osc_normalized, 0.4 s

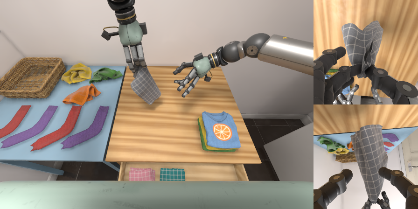R 575 -95 1037, 0 85 -53, -100 0 1, 39, tips 0 -30 145, 23 102 129, 0 27 147, -23 103 129. L 566 70 1127, -1 -14 -99, 100 0 -1, 1, tips 0 7 143, 23 -39 153, 0 -11 145, -23 -25 147. Base. Head 0 54. Camera 128 -1 1444, 58 0 -82, 0 -100 0

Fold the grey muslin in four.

[0.008, 0.015, -0.084, 0.233, 0.003, -0.012, 0.37, 0.000, 0.000, 0.000, 0.000, 0.000, 0.000, 0.000, 0.000, 0.000, 0.000, 0.000, 0.000, -0.001, 0.000, 0.010, 0.000, 0.000, 0.000, 1.00, 0.000, 0.000, 0.000, 0.000, 0.000, 0.000, 0.000, 0.000, 0.000, 0.000, 0.000, 0.000, 0.000, 0.000, 0.000, 0.000, 0.000]
